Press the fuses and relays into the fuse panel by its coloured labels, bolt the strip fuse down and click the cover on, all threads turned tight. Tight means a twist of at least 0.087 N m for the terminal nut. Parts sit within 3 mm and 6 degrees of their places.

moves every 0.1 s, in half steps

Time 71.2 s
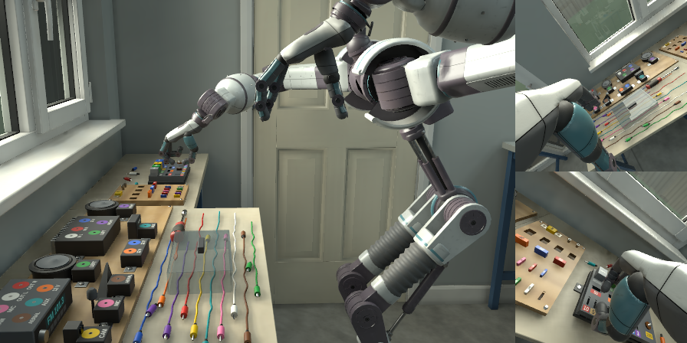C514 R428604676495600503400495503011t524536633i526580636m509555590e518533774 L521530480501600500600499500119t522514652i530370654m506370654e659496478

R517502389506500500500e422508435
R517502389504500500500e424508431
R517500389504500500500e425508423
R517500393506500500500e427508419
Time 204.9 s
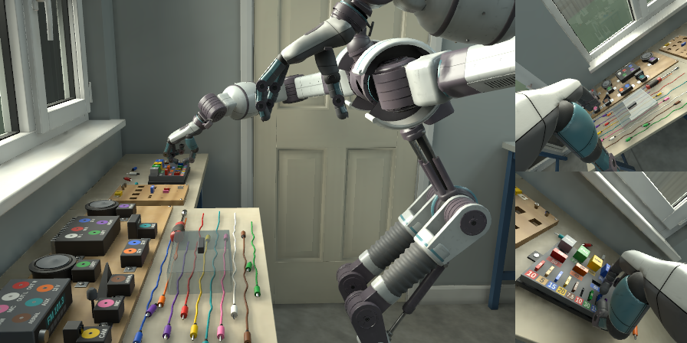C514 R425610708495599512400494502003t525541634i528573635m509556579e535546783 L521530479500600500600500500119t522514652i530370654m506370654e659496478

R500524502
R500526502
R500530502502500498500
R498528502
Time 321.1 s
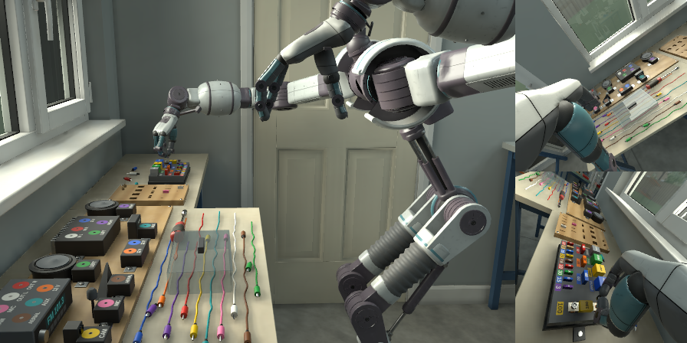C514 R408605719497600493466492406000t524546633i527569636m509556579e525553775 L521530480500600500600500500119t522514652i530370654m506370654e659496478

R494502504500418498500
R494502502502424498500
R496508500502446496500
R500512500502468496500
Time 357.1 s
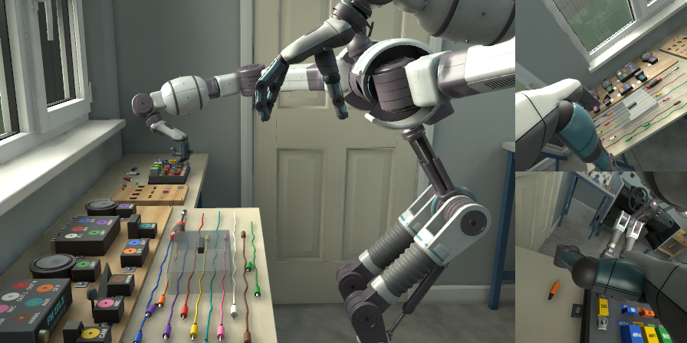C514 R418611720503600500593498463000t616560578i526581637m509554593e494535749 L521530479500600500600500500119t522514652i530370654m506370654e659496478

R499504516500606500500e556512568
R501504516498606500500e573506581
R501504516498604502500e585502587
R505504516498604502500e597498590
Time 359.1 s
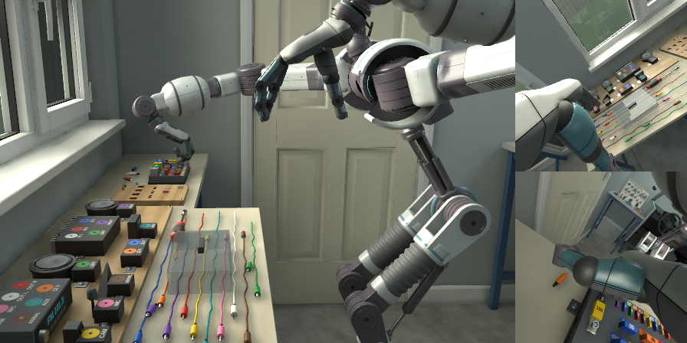C514 R420611720502600499600498509000t616561579i526577636m509554593e493533748 L521530479501600500600499500119t522514652i530370654m506370654e659496478

R480502501502538498500e491506483
R488504507502580500500e507512508
R493504514502600502500e528516536
R495504514500604502500e543514555
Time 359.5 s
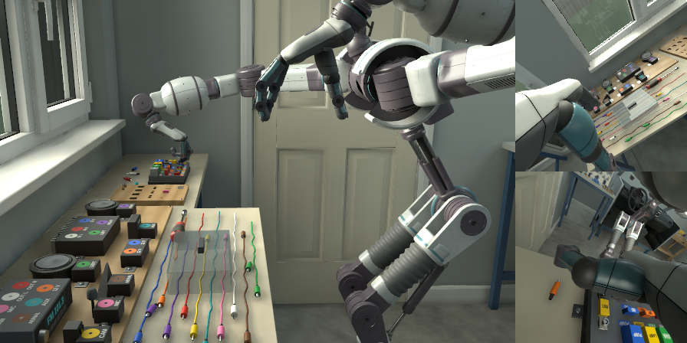C514 R419611721503600500593497463000t616560578i526581637m509554593e494535749 L521530479500600500600500500119t522514652i530370654m506370654e659496478

R497502514498606502500e556510570
R499502516498606500500e575508581
R501502516498604500500e585502585
R505504516498604502500e599498590
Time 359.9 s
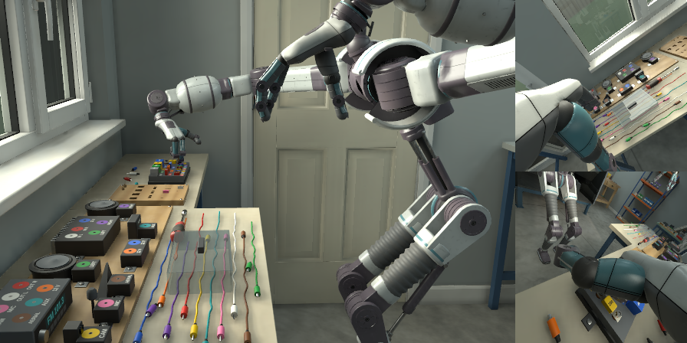C514 R419611722503600499541498409000t616560578i526581637m509554593e508536765 L521530479500600500600500501119t522514652i530370654m506370654e659496478

R507504516498606502500e607492589
R511502515498598502500e607488579
R507502510496562504500e569492548
R501504510496524504500e529498520
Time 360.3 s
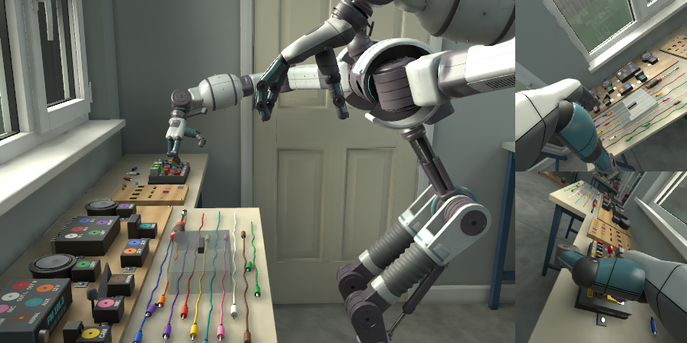C514 R421610724501600498478498402000t616560578i526582637m509554593e526534780 L522530479500600500600500500119t522514652i530370654m506370654e659496478

Re510502507
hold
R498504506
R496504498
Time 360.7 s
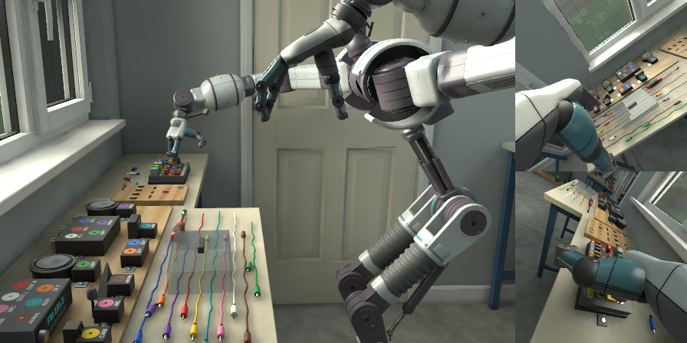C514 R421610724500600496477496403000t616560578i526581637m509554593e527534780 L521530479500600500600500500119t522514652i530370654m506370654e659496478

R493504486500494498500
R495502484502458498500
R499502488500420500500e423512445
R501500490500402500500e408508430
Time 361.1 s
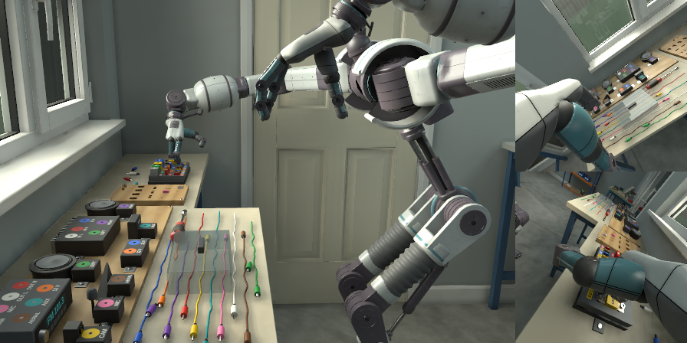C514 R420611721500600497507497400000t616560578i527576636m509554593e519536774 L521530480500600500600500500119t522514652i530370654m506370654e659496478

R500498492500398498500e411504422
R502500494502396498500e413502418
R504498494502396498500
R504498496504396498500e436490430
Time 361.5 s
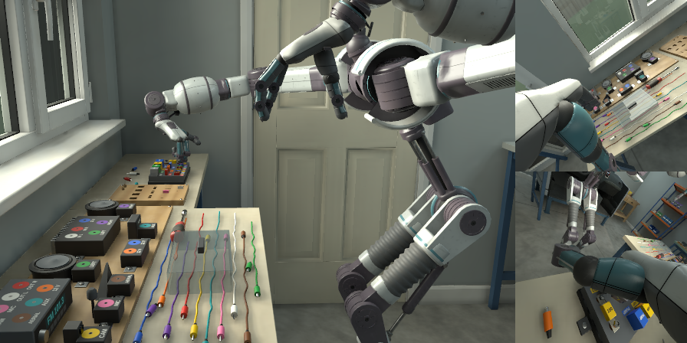C514 R421611720501600497574497433000t616560578i527576636m509554593e502537759 L521530479501600500600499500119t522514652i530370654m506370654e659496478

R504500496504398498500
R502498498504398498500e459480451
R500500498504404500500
R488500497504438500500
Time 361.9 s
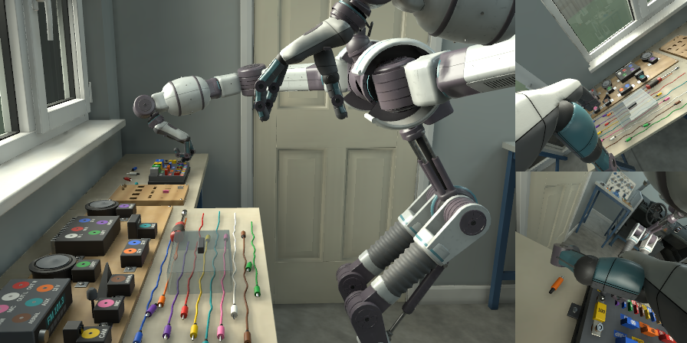C514 R421611720502600499600498501000t616560578i527576636m509554593e494533749 L521530479501600500600499500119t522514652i530370654m506370654e659496478

R478502497504484498500
R480500501502538500500
R488502507502580502500e509512513
R493502514500600500500e526512534
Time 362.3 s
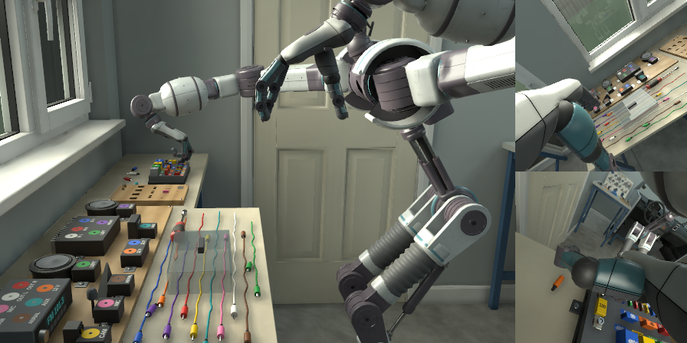C514 R419611720503600500598497481000t616560578i526583638m509554593e493535748 L521530479500600500600500500119t522514652i530370654m506370654e659496478

R493502514500606500500e543512551
R495502512500606502500e556510568
R497500512500606502500e573506581
R497500512498606502500e585502585
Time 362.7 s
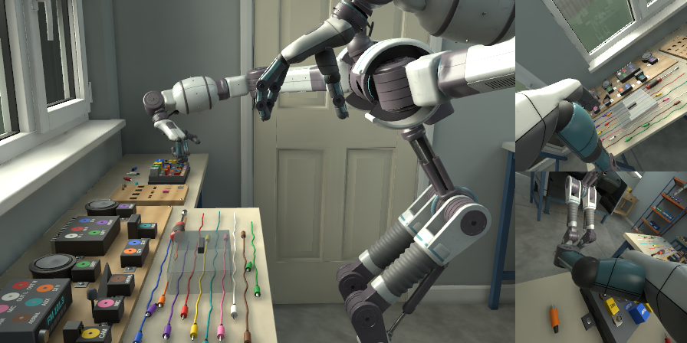C514 R420611723502600500558498419000t616560578i527584638m509554593e504537761 L522530480500600500600500500119t522514652i530370654m506370654e659496478

R495500512496606502500e595496586
R493500510496606502500e603490583
R498502508498600502500e598488572
R498500498498564502500
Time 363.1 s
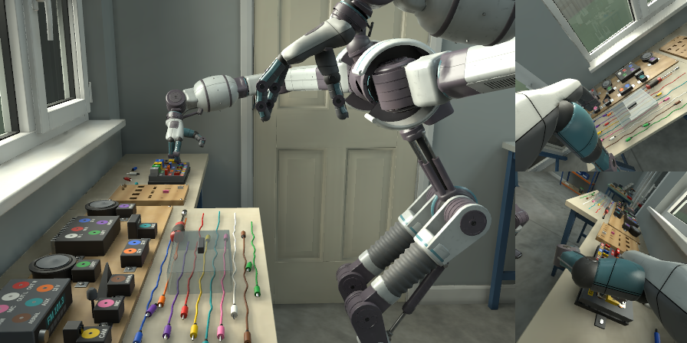C514 R420611723502600499487499401000t616560578i527581637m509554593e523535778 L521530479500600500600500501119t522514652i530370654m506370654e659496478

R497498488496518504500
R495498484496464502500
R497496488498422502500e429510450
R501498488498402500500e410508430
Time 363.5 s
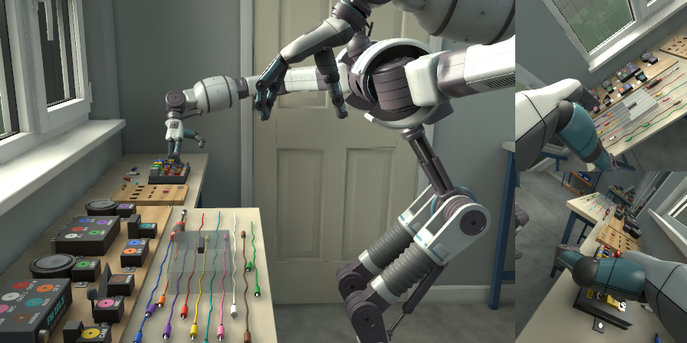C514 R420611721501600497506497400000t616560578i527576636m509554593e519536774 L521530480500600500600500500119t522514652i530370654m506370654e659496478

R502498492500396500500e409504422
R504500492500396500500e413502420
R504500494502396498500e427496423
R504498496504396498500
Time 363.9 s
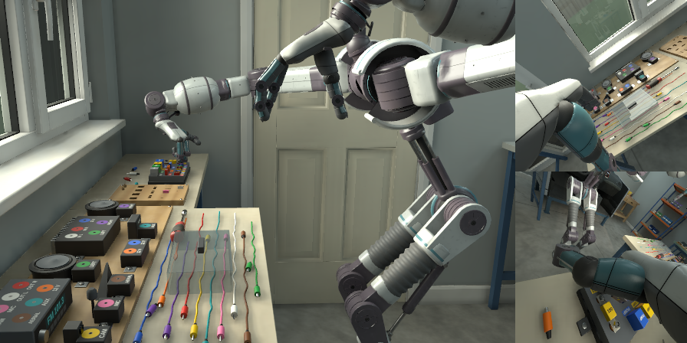C514 R421611720501600496574497433000t616560578i527576636m509554593e502537759 L521530479501600500600499500119t522514652i530370654m506370654e659496478

R504500498504398498500e451486443
R504500498504398498500
R500498498504404500500e470470466
R488500497504438500500e474464468
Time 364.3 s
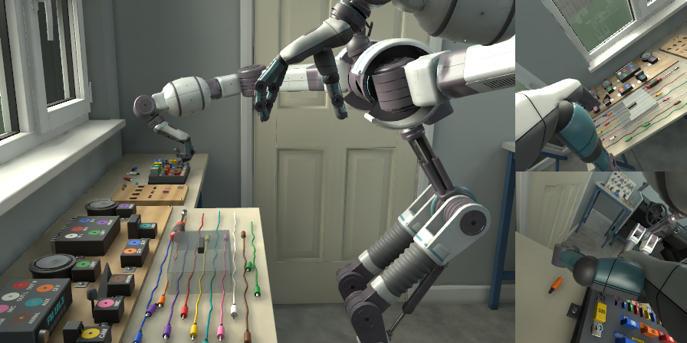C514 R421612720502600499600498501000t616560578i527576636m509554593e494533749 L521530479501600500600499500119t522514652i530370654m506370654e659496478

R478500497504484500500e474482468
R480502503502540500500e489504485
R487504509502582500500e507516510
R491504513502600500500e528518534
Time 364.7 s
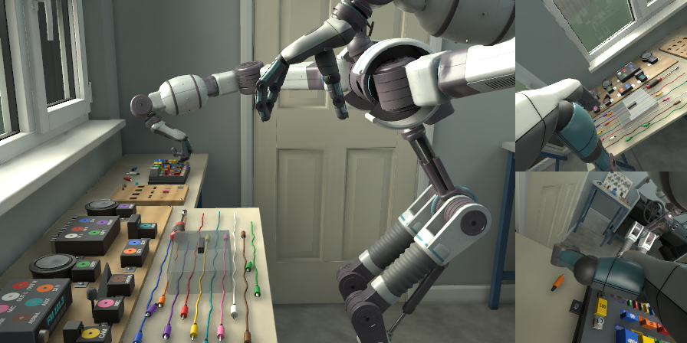C514 R419611720503600500598497481000t616560578i526581637m509554593e492532747 L521530479500600500600500500119t522514652i530370654m506370654e659496478

R495504514500604500500e543516553
R497504514498604502500
R501504516498604502500
R503504516498606500500
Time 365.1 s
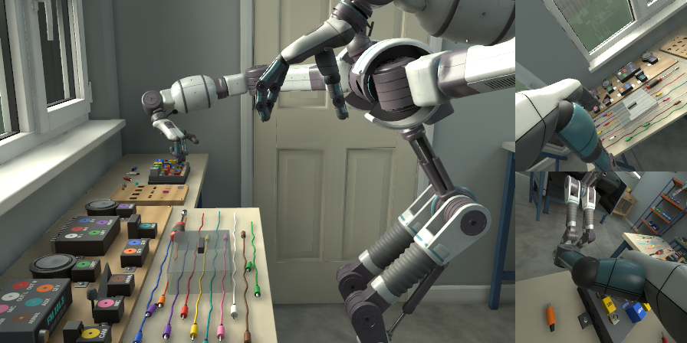C514 R418611722502600499558498419000t616560578i526581636m509554593e503535760 L521530479500600500600500501119t522514652i530370654m506370654e659496478

R505504518498606502500e600500592
R509504517498604502500e607490589
R511504515498598502500e607486579
R507504510496562502500
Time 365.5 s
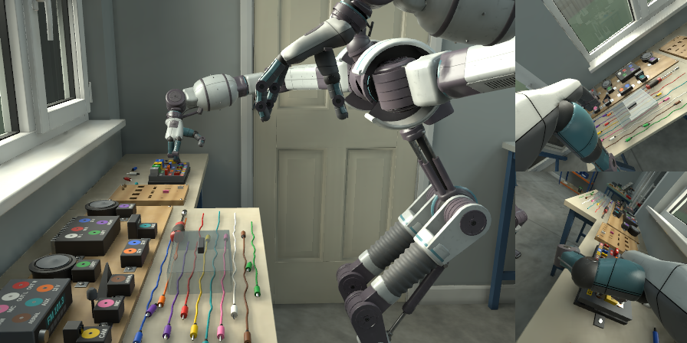C514 R420611724502600498487499401000t616560578i526581637m509554593e523533778 L521530479500600500600500500119t522514652i530370654m506370654e659496478

R501504510496524502500
hold
hold
R496504496
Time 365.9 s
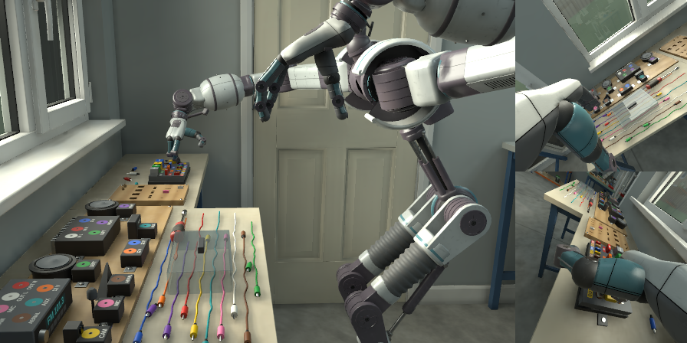C514 R421610724501600496477497403000t616560578i526581637m509554593e527533780 L521530479500600500600500500119t522514652i530370654m506370654e659496478

R495504486500496500500
R495504484500460500500
R499502488500420500500e423510445
R501502490500400500500e404506428
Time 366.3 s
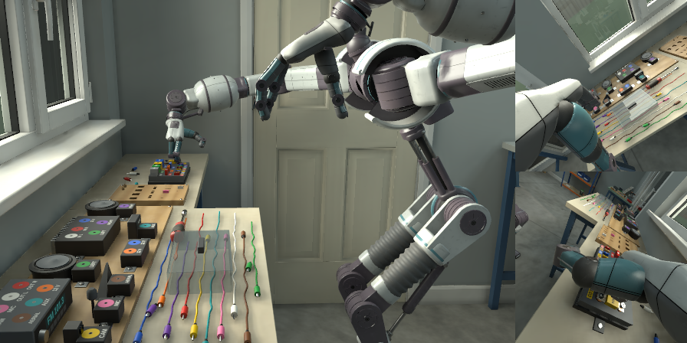C514 R420611721501600496507496400000t616560578i527576636m509554593e519535774 L521530480500600500600500500119t522514652i530370654m506370654e659496478

R500498492502398500500e405504422
R504500492502398498500e415502421
R504500494502396498500e423496421
R504500496504396498500
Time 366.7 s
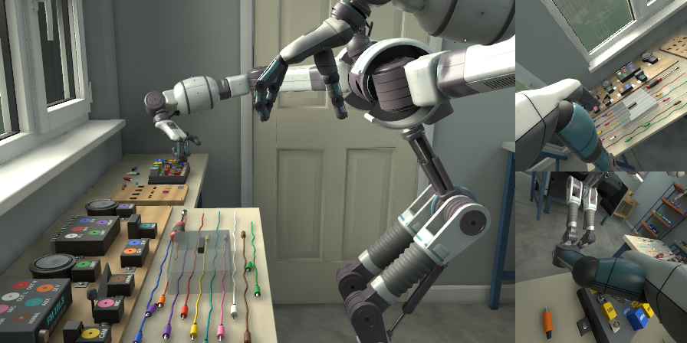C514 R421611720501600496574497433000t616560578i527576636m509554593e502536759 L521530479501600500600499500119t522514652i530370654m506370654e659496478

R504500498504396498500e450488441
R502498498504396498500
R500498498504404500500e470478466
R484500495504440500500
